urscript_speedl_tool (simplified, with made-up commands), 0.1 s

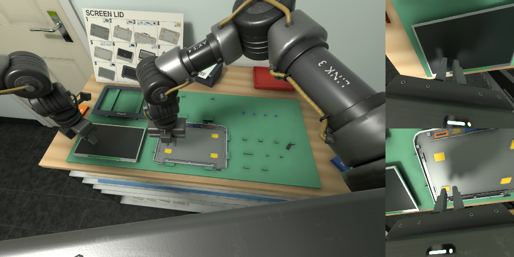R -76 562 297, 1 100 0, 100 -1 -3, 15. L -360 561 310, 1 100 -1, 87 -1 -49, 15. Base. Head -7 58. Camera 627, 0 85 53, 100 0 0

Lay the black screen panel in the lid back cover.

right: speedl(in_tool([0.007, -0.215, 0.017, 0.02, -0.03, 0.19]), a=5)
right: rq_move(221)
left: speedl(in_tool([-0.014, -0.206, 0.017, 0.00, -0.02, -0.95]), a=5)
left: rq_move(221)
set_base([0.000, 0.000, 0.00])
set_head([0.00, 0.00])
